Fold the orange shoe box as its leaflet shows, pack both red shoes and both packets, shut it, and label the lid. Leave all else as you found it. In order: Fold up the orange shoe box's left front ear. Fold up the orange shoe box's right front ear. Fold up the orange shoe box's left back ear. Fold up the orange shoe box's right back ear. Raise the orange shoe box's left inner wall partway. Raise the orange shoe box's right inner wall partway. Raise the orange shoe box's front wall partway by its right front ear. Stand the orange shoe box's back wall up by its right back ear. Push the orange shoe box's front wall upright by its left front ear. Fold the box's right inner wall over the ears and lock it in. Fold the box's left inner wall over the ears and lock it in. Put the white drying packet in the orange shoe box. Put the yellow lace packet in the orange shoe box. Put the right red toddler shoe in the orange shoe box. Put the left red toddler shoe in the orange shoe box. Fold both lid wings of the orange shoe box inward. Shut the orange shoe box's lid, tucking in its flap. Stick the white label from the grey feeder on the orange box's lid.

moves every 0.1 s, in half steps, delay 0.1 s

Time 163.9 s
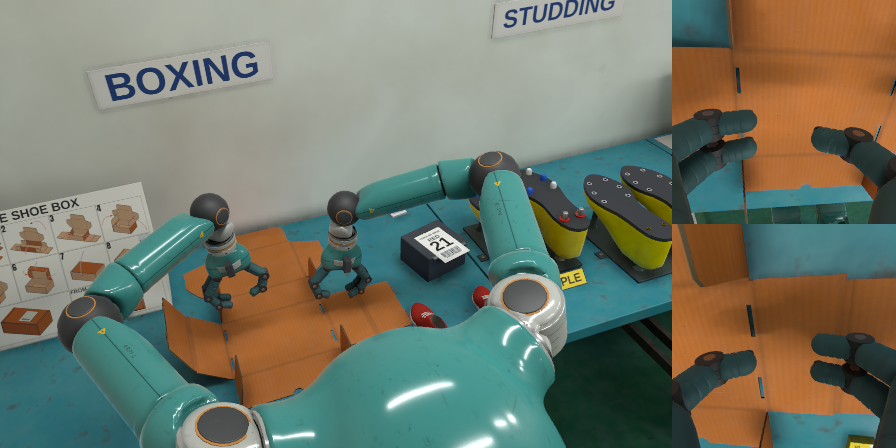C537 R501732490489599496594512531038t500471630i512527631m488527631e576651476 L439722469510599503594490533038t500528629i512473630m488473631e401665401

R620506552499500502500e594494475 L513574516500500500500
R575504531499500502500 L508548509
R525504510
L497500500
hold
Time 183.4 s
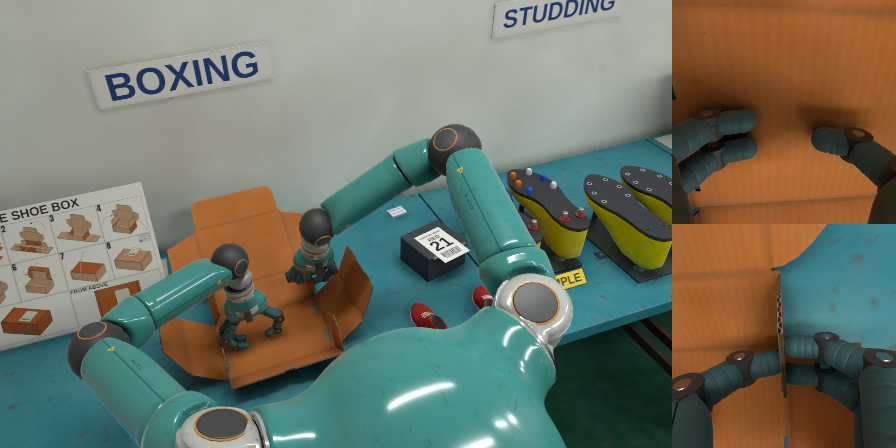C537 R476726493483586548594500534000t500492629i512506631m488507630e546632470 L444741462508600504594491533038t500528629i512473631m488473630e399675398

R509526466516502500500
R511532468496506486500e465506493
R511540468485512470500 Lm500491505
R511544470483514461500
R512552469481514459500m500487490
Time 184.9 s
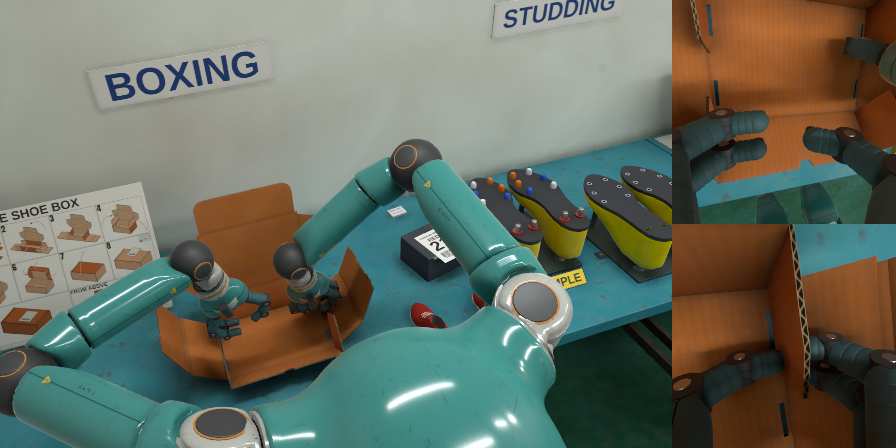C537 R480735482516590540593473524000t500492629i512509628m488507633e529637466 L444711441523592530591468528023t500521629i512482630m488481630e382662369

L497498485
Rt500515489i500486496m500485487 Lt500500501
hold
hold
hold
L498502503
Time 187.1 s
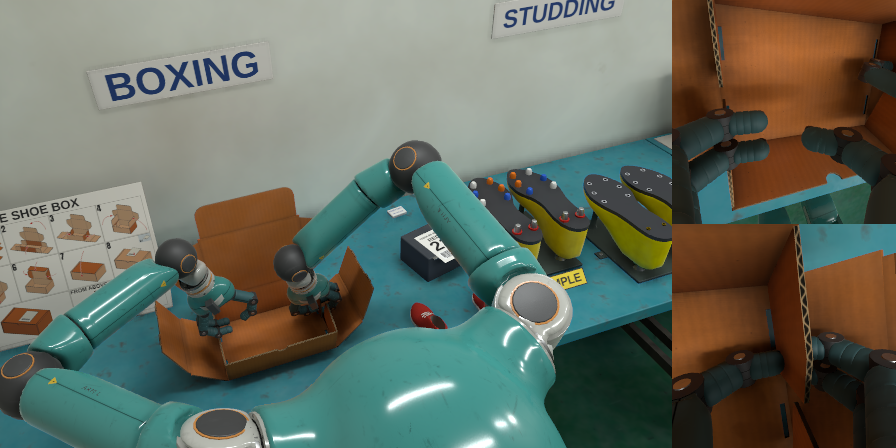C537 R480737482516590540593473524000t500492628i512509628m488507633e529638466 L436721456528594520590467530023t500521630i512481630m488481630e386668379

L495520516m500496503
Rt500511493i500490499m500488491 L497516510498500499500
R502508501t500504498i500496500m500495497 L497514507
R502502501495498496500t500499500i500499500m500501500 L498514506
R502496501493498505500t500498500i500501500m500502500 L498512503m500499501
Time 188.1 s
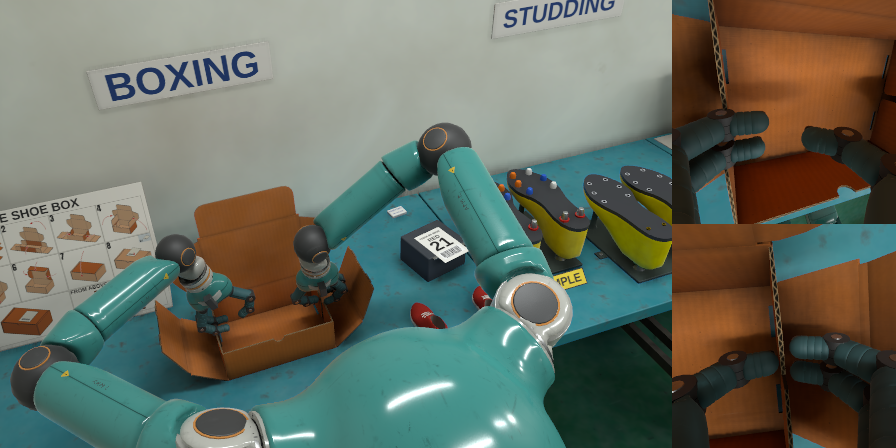C537 R483724480494595531595496532015t500484629i512516629m488516632e551627469 L435723459528594518590467530024t500521629i512481630m488479632e387669382

R552416496472496500500t500497500i500502501 Li500498502
R560428502473498496500i500501501m500501499 Li500498501
R573452515480498499500 Lm500500501
R585476525489498501500
R593500531495500503500e599512485
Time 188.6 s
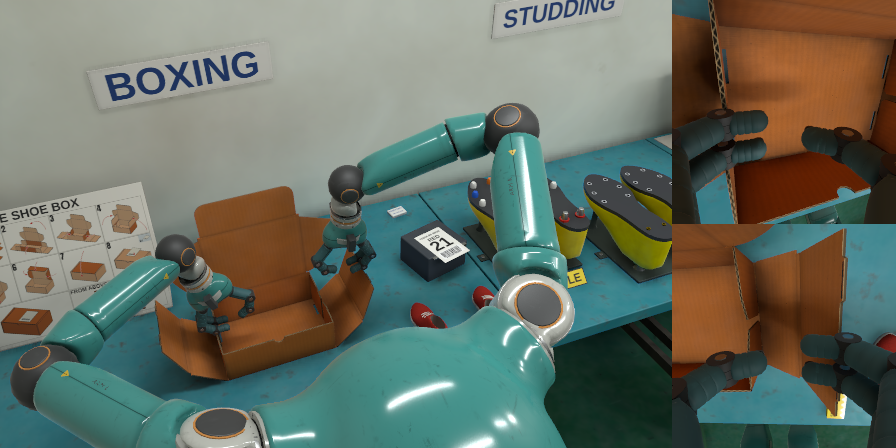C537 R499705480491599510594505534024t500479629i512520630m488520630e577624468 L435723459528594518590467530024t500521629i512481631m488480630e387669382

R592516532497500507500e599518479 Li500497501
R579542530497498513500
R562562524495498516500 Lm500498501
R537546514
hold
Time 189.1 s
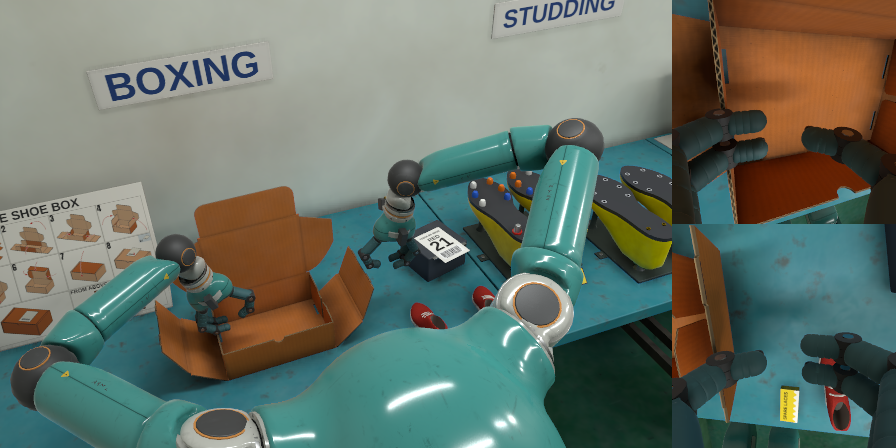C537 R520715486481598505593517534024t500479629i512520630m488520630e599632464 L435723459528594518590467530024t500521630i512480631m488481631e387669382

R497502500500500500500
Li500499501
hold
R499508502 Lm500498501
R499526502 L500512500
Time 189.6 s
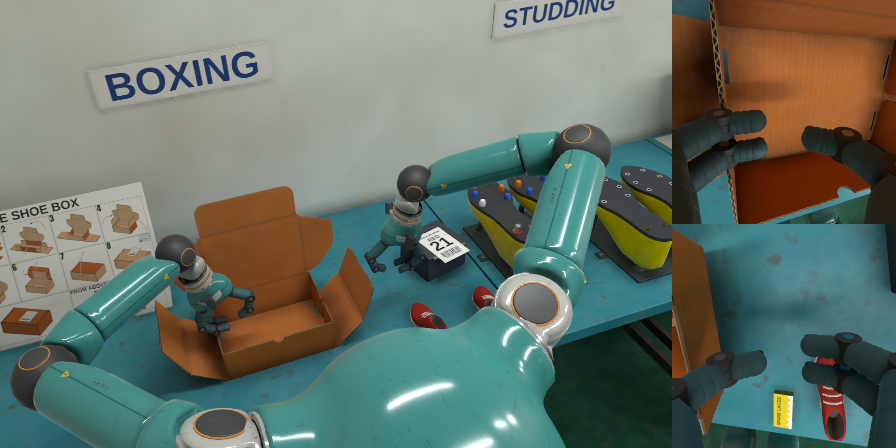C537 R520716486480598505592517534024t500479629i512520630m488520630e598632464 L435723459528594518590468530024t500521630i512480631m488481631e387669382

R497538500t500494500i500506500m500505500 L500514500
R488522498499500502500t500487502i500513501m500512501
R474498494498500506500
R447478486496498515500t500493501
R426470477493496522500e478496508
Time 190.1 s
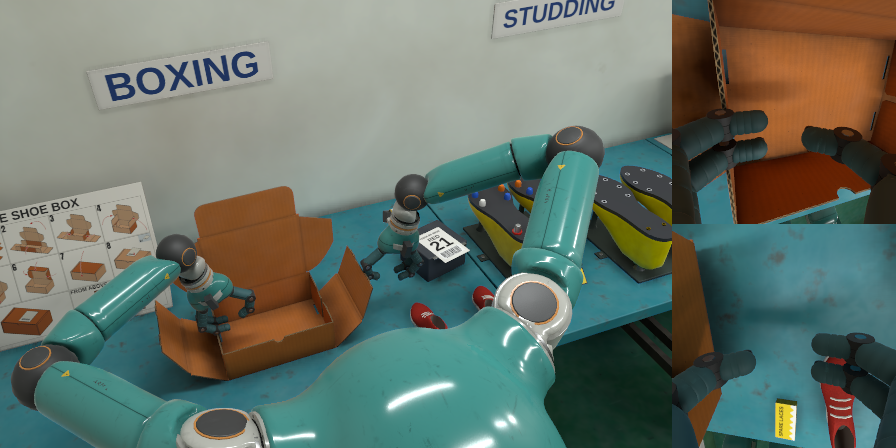C537 R514718485475597504591522535047t500467631i512531631m488531631e595634466 L435723460528594518590468530024t500521630i512481631m488480631e387669382

R416476474490496525500t500499499e473498512 Lm500497500
R416484474491498524500e466498514
R422490473498500509500
R426494474502500494500 Lm500498501
R426502474504502488500 L498514499
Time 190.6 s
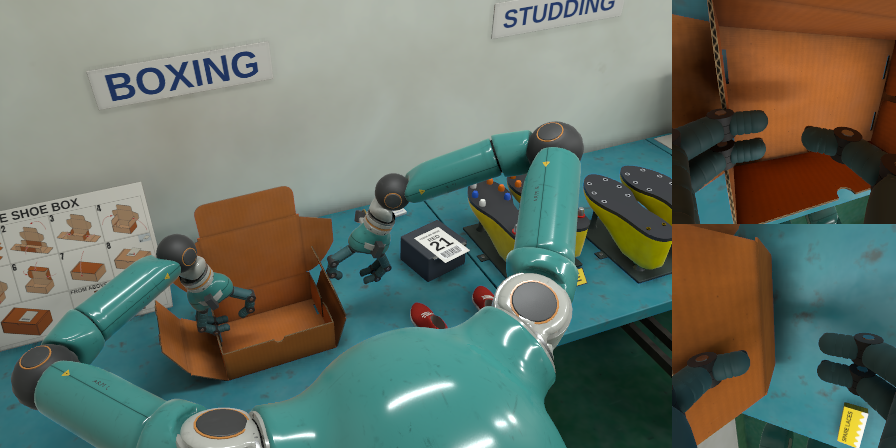C537 R494714478463593499587535535048t500467630i512532631m488532631e582632470 L435723460528594518590468530024t500521630i512481631m488479630e387669382

R432510476504502488500t500498503i500503503m500503503
R451516484506502487500t500497503 Li500497502m500499502
R468520489506502487500t500497503
R475524493504502488500i500500501e443492498
R479530494503502487500 Lm500499501
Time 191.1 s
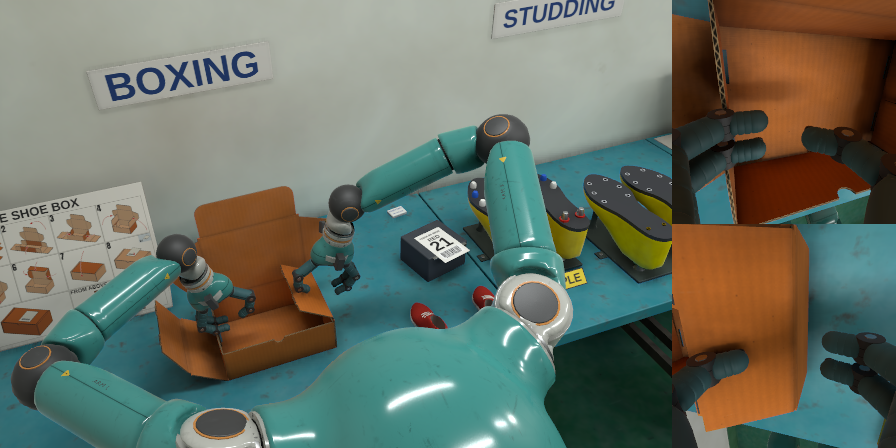C537 R481717473474597504591523535053t500465632i512535634m488535634e562629471 L435723460528594518590468530024t500521629i512481631m488480631e387669382

R482534493504502485500
R488540496506502487500t500500498i500497497m500497497 Li500497501m500499501
R497542498504500488500t500502499i500498500m500497500
R503538500500500490500t500507498i500495499m500495499
R504526501494502488500t500512496i500491498m500491498
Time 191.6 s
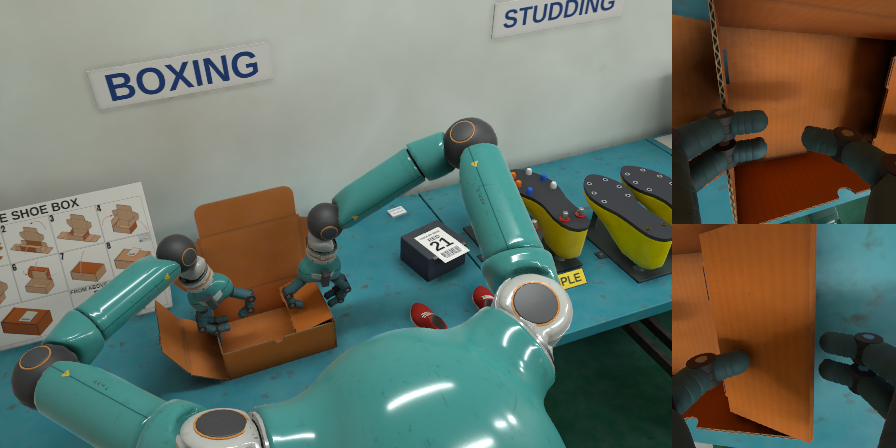C537 R479726472486599508593511534049t500467631i512533633m488533633e551632471 L435723460528594518590468530024t500521629i512481630m488481631e387669382

R503520500493502487500t500508497i500493498m500493498 Li500496502
R498526499499500489500t500499500i500498498m500498498
R496538499505500491500t500498501i500499498m500499498 Lm500498501
R497544500508500493500t500497502m500500499
R500542503508500493500t500504500i500496499m500496499
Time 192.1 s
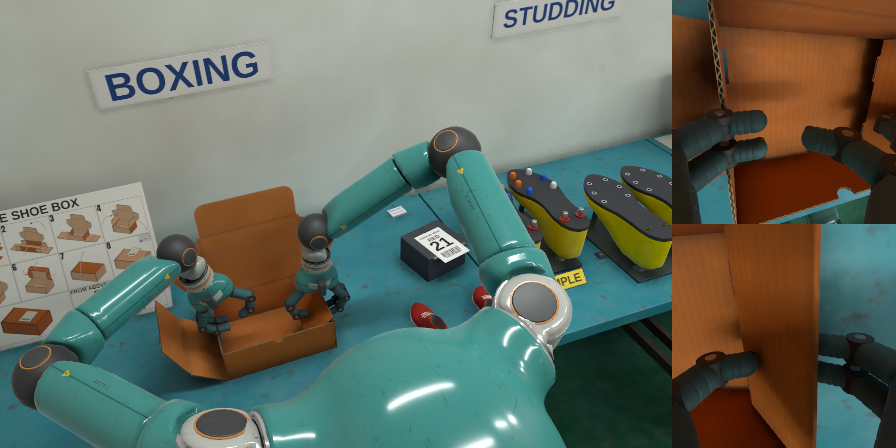C537 R479734472495600507594502533038t500472629i512527630m488527630e544636471 L435723460528594518590468530024t500521630i512480631m488481631e387669382

R503532502507500495500t500511496i500491498m500491498
R503520502505500497500t500517492i500486495m500487495
R503512502506500499500t500515493m500488496
R503508502506500502500t500513494i500489497m500489497 Li500497502
R503502502505500507500t500511495i500490499m500490499e502488497
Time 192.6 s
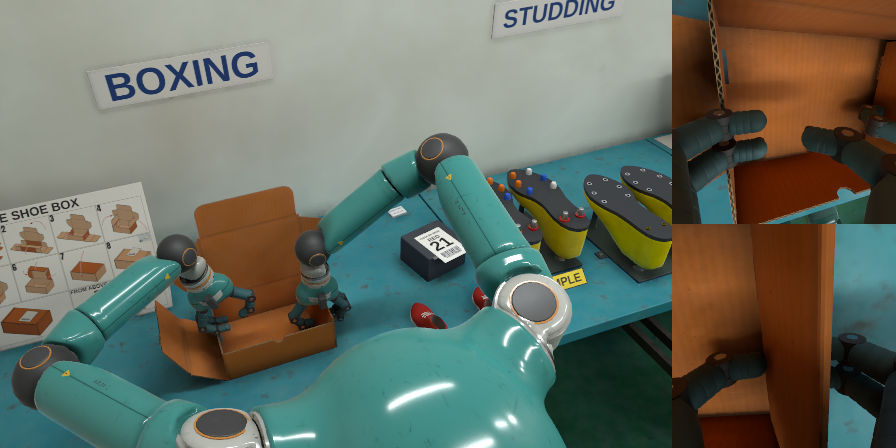C537 R481739473498599514594497533020t500482627i512519627m488519626e541637471 L435723460528594518590468530024t500521630i512480631m488480631e387669382

R503500502505500507500t500511494i500490499m500491499 Li500498501
R503498502506500505500t500513493i500490498m500490499
R503498502507500503500t500514492i500490498m500490499
R503498502507500503500t500515491i500490497m500490498
R503496502506500502500t500516490i500490497m500490498 Lm500497501
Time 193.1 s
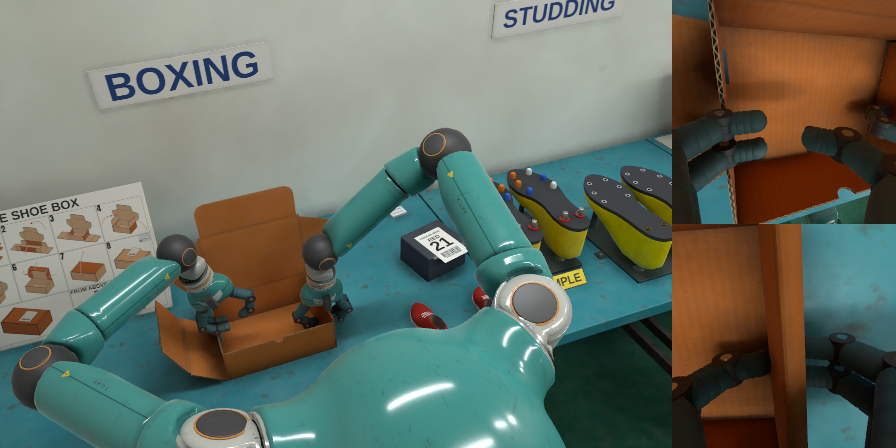C537 R482739473494598519595499533014t500484628i512514629m488515628e542634470 L435723460528594518590468530024t500521630i512480631m488480631e387669382

R505498504504500501500t500516489i500489496m500490498
Rt500516488m500490498
R503500502502500501500t500517488i500490496m500490498 Li500498502
hold
Rt500518487i500489496m500490498
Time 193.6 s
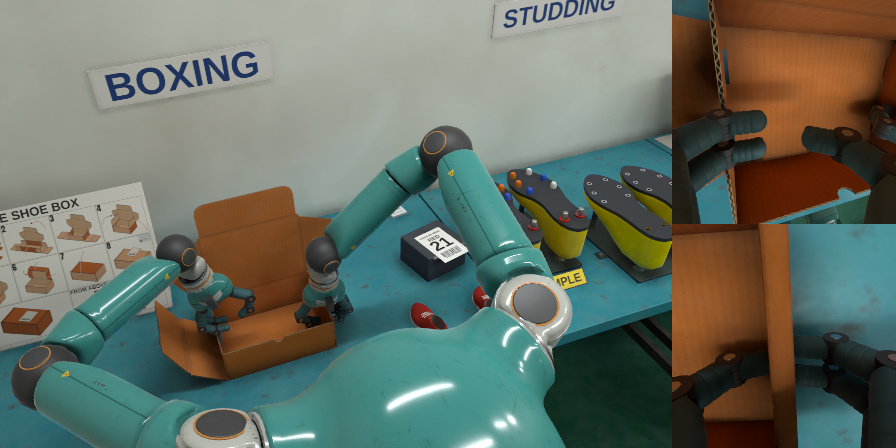C537 R483738473493597521594499533009t500485630i512511629m488512628e542633470 L435723459528594518590468530024t500521629i512480631m488480631e387669382

Lm500499501
hold
Rt500518485
R499504502504500501500t500516486i500491495m500492498
R499516502516500505500t500514489i500494497m500495500 Li500497501
R499524502524500509500t500512491i500495498m500496501
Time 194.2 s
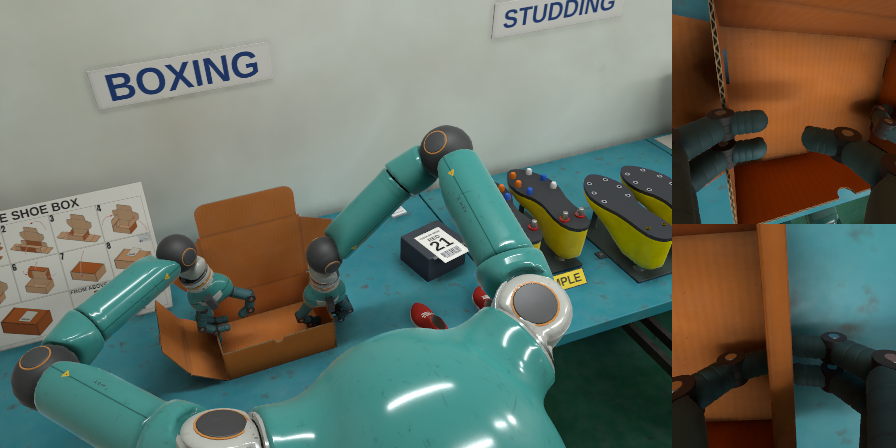C537 R483739474492596527594499533007t500487628i512511630m488511629e541633469 L435723460528594518590468530024t500521629i512480631m488480631e387669382

R499530502519500508500t500509493i500496499m500498501
R499530502509500505500t500505497i500497500 Lm500499500
R499526502t500500501i500499500m500499500
R500524500500500500500t500497503i500500501m500500499
Rt500495503i500502501m500502500
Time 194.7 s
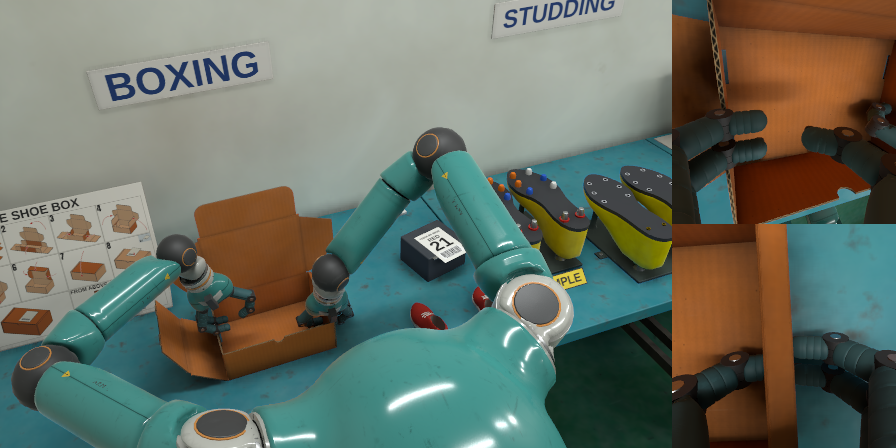C537 R482740474488593536595500533006t500489626i512512629m488512629e539634469 L435723460528594518590468530024t500521629i512480631m488481630e387669382

Rt500494502i500503501m500503501 Lm500498501
Rt500493501i500506501m500505501
Rt500493502i500506501m500506502
R500518503t500496502
Rt500499501m500502501 Lm500498502
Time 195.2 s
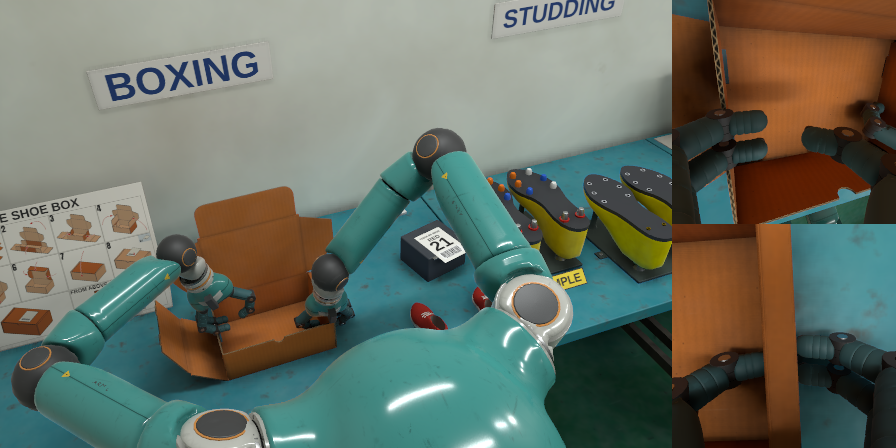C537 R482741474488593534594500533021t500480629i512518630m488518630e539634469 L435723459528594518590468530024t500521629i512480631m488481630e387669382

Lm500497502
hold
R500522503
R500518503503500500500
R500500503498500496500
R502486504495500496500e502484494
R499486504498500499500
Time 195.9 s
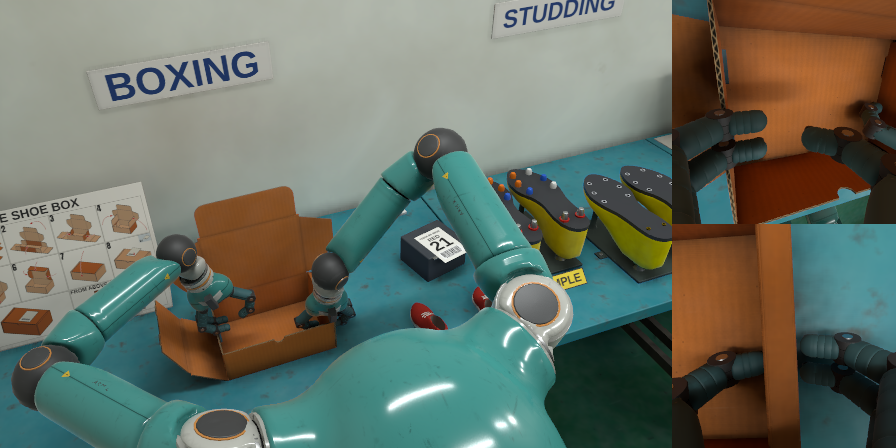C537 R482740474489594531594499533023t500479629i512519630m488519630e540633469 L435723460528594518590468530024t500521629i512480631m488480631e387669382

hold
hold
hold
hold
R498462503483500492500t500502499i500499500m500499500 Lm500499501
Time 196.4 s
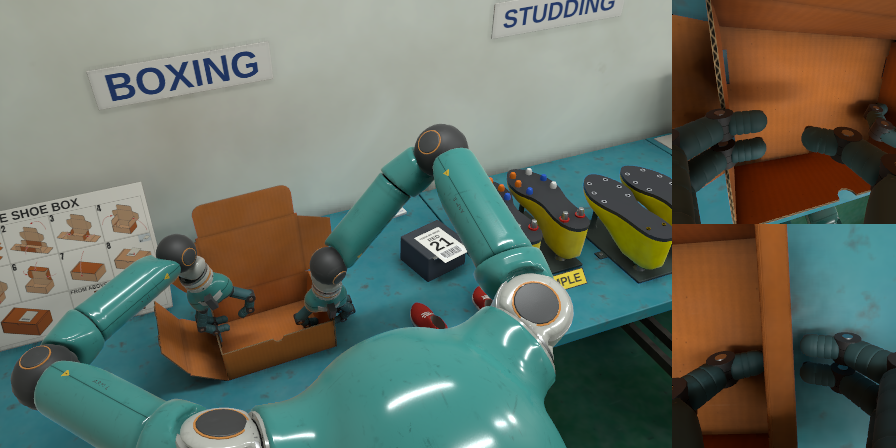C537 R482739474490594531594499533023t500479630i512519630m488519630e540632468 L435723460528594518590468530024t500521629i512480631m488480631e387669382

R496426505467500487500t500503499
R495408503465502483500t500505498i500497499m500497499
R496418502472502480500t500507497i500496498m500496498
R483446499486500479500t500508497i500495498m500495498
R473480499499500479500m500495497
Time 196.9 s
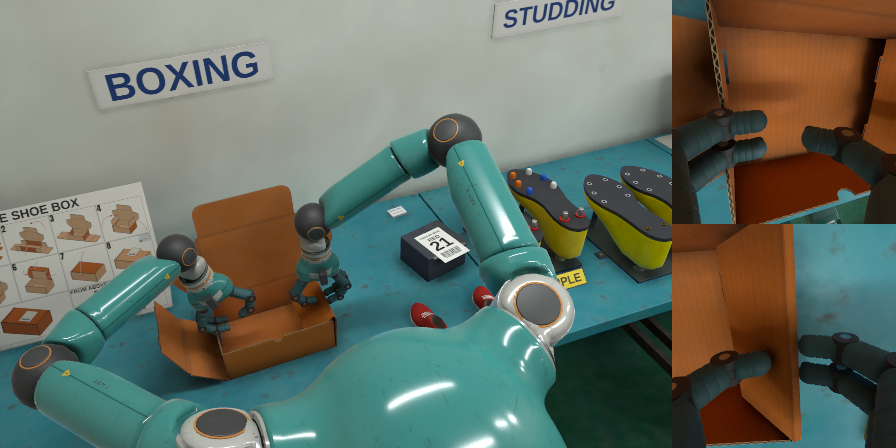C537 R481719474505599509594492532013t500486627i512516629m488516629e543626467 L435723460528594518590468530024t500521629i512480631m488480631e387669382

R477506500504500483500t500504499i500496499m500495498
R489516504504502488500t500503499i500496499m500496499
R501520506t500504499i500496499m500496500
R503520505501500498500t500504499i500496499m500496500 Lm500499500
R503520502t500504499i500496499m500496499
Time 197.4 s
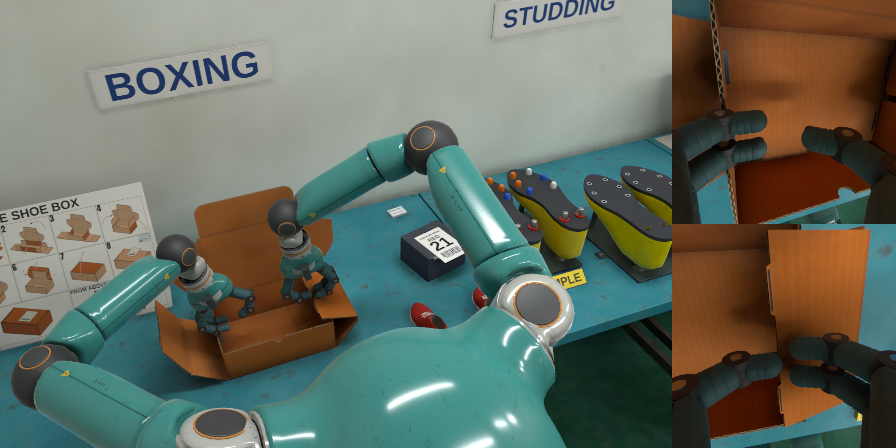C537 R479722474515598511593482532001t500492625i512510628m488510628e535629465 L435723460528594518590468530024t500521629i512480631m488480631e387669382

R502518501t500504499i500495499m500495499
R502522501t500504500
R502524501i500497500m500494500
Rt500504501i500496500 Li500498502
Rt500504500i500496499 Lm500498501
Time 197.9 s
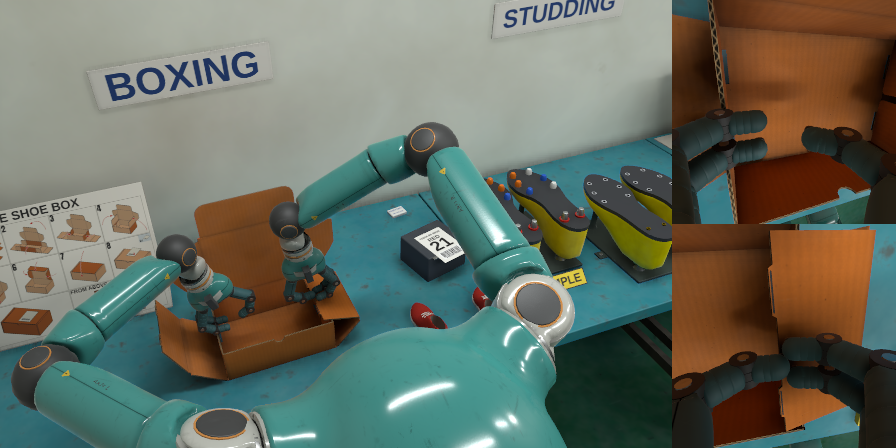C537 R479722475515598511593482532000t500495623i512507627m488509626e535629466 L435723460528594518590468530024t500521629i512480631m488481630e387669382

R502524501i500495499m500493499
R502526501t500504500m500492499
hold
Rt500504500i500494499m500492499
Li500497501
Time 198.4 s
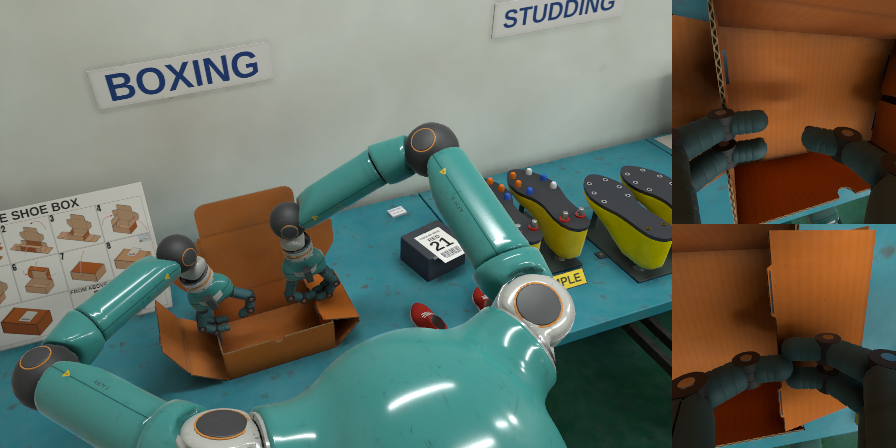C537 R479722475514598511593483532000t500497623i512506626m488507625e535629466 L435723460528594518590468530024t500521630i512481631m488480630e387669382

Rt500505499i500493498m500492499
R502520501
R502496501t500498502i500500501m500499501
R503470502t500485506i500513503m500512504 Lm500498502
R509462505501500506500t500481504i500520504m500518504
R517470504500500513500t500477505i500519503m500519504
R522482505498498516500i500513502m500513502 Lm500498501
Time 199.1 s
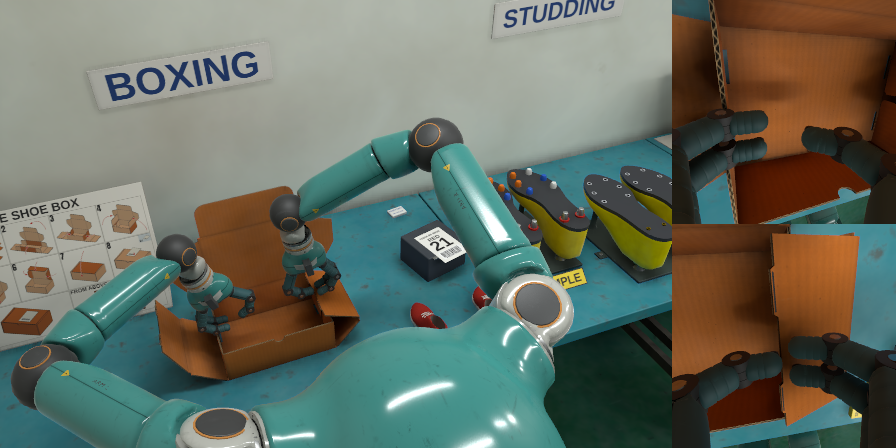C537 R480717475512599511594485532018t500483628i512518630m488518629e541625466 L435723460528594518590468530024t500521630i512481630m488480631e387669382

R521484506498498516500 Li500497502
R521486506496498515500i500503500e553486504
R522486505496500515500t500499500
R522486505498500516500
R521486506498498516500 Li500497501
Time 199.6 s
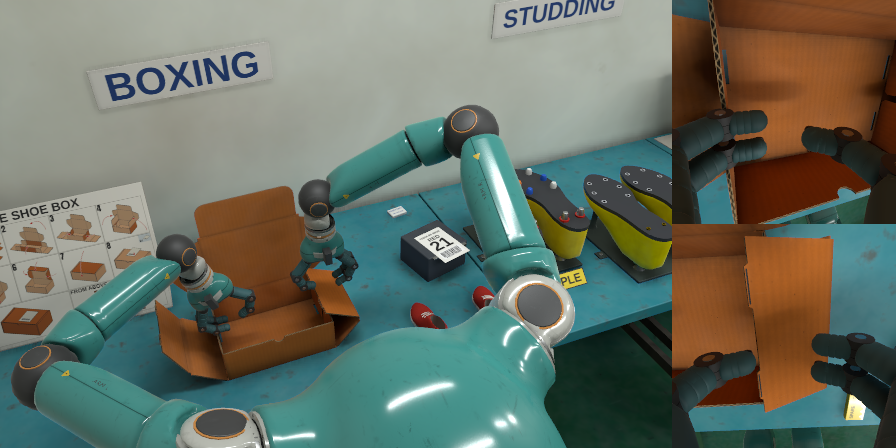C537 R486713476497600508594500533039t500471630i512527631m488527631e556622467 L435723460528594518590468530024t500521630i512480631m488480631e387669382

R521486506498498516500 Lm500498500
R519488505496498515500
R517486504497500513500
R516488502497500513500
R509492502500500510500
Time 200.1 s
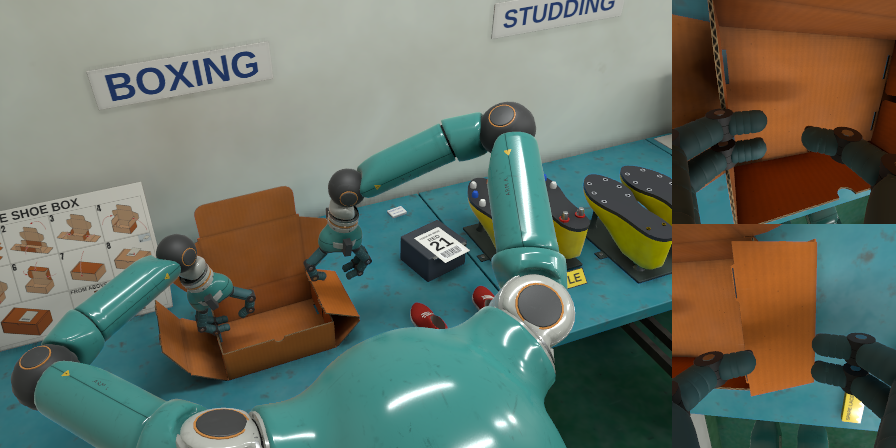C537 R491708477483598506593514534039t500471630i512528631m488527631e571623468 L435723460528594518590468530024t500521630i512480631m488480630e387669382

Li500497502m500499501
R499502502
hold
hold
hold
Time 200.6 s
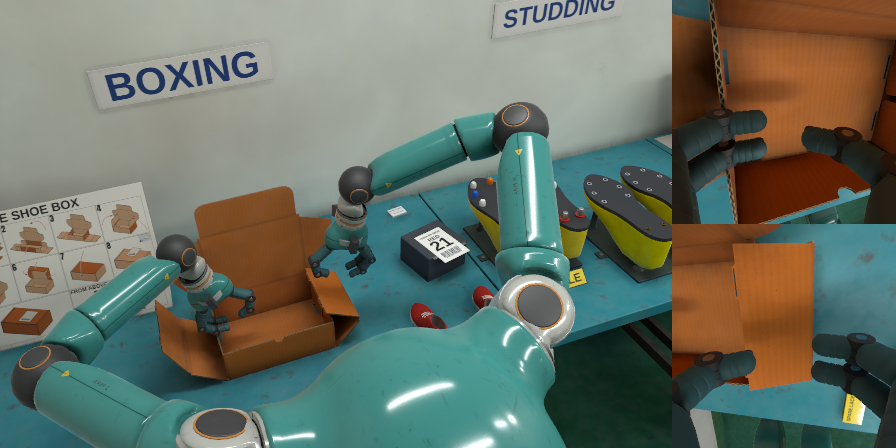C537 R492708477480598506592517534039t500471630i512528631m488527631e572623467 L435723460528594518590468530024t500521629i512480631m488480630e387669382

R502502501
hold
R500504503
hold
R499502502 Li500498501
hold
R507520503497498507500t500496500i500505500m500505500
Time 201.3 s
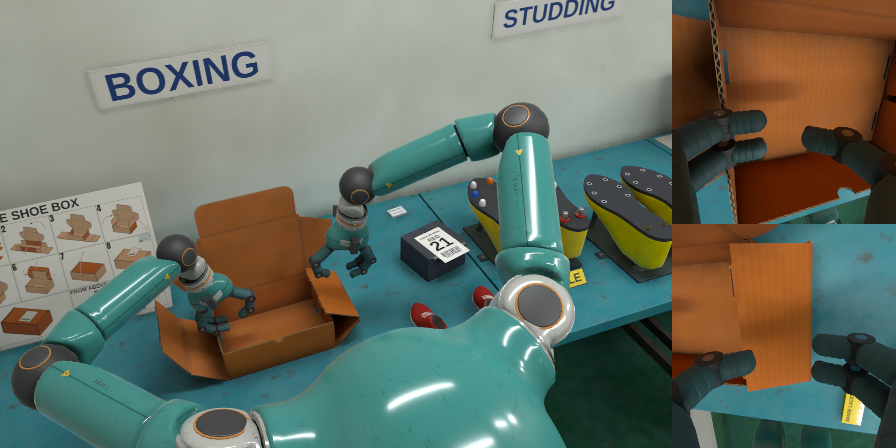C537 R492708477480598506592517534039t500471630i512528631m488527631e572623468 L435723460528594518590468530024t500521629i512480631m488480630e387669382

R523558513491496524500
R529578515489496527500t500496500
R521572512493498518500e535544510
R506548505e505520507
R493520499e489504504
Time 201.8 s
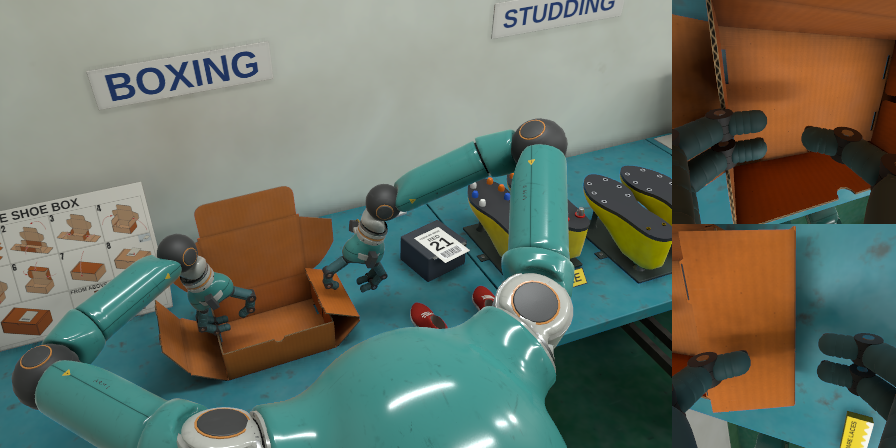C537 R497723479465594500588533535048t500467630i512532631m488532631e582633470 L435723460528594518590468530024t500521629i512480631m488480630e387669382

R481498495501500496500t500498502i500502503m500502503
R469490491502502491500 Lm500499502
R460490486504502488500t500497504i500503504m500503504 Li500498502
R456492485506502487500
R454496484506502487500t500496504i500502503m500502503 Lm500498501
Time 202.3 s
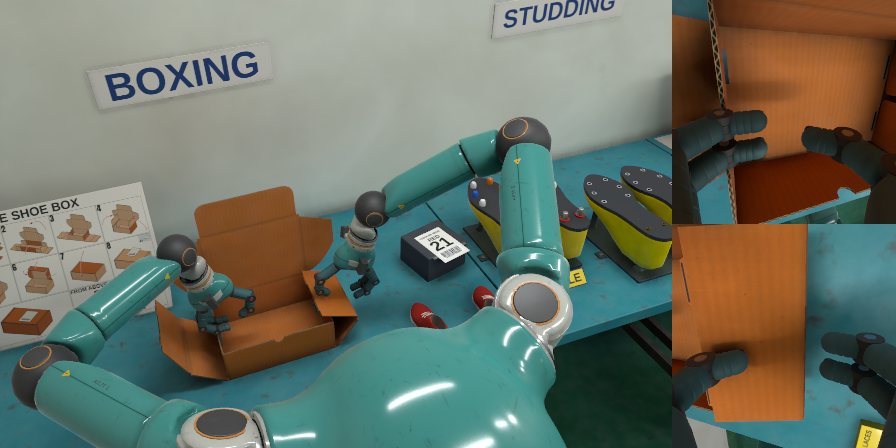C537 R490722476471596502590526535054t500464633i512535634m488535635e570630471 L435723460528594518590468530024t500521629i512480631m488481631e387669382

R451502484504502485500
R453512483503502487500t500499502i500500502e424492496
R454524484502502491500m500498503e431502496
R469536488502500491500t500503497i500498500m500496500e443510498
R488536498503500493500t500506496i500496499m500495498 Li500497501
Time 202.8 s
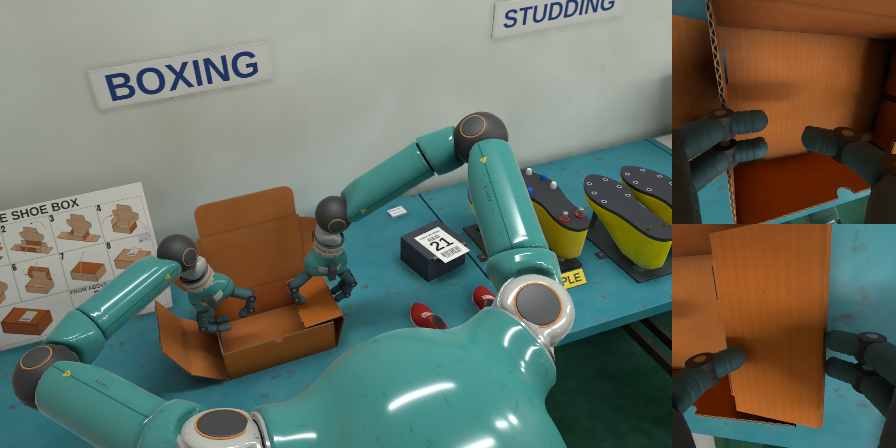C537 R479725472484598507593512534058t500462636i512537637m488537637e551629470 L435723460528594518590468530023t500521630i512481631m488481631e387669382

R500530503499502492500t500507496i500494498m500494498
R503522500489502488500t500506498 Lm500497500
R500520497487500487500
R497530498497500490500i500497500m500497500 Li500497501
R498540499506500492500t500502500m500496499
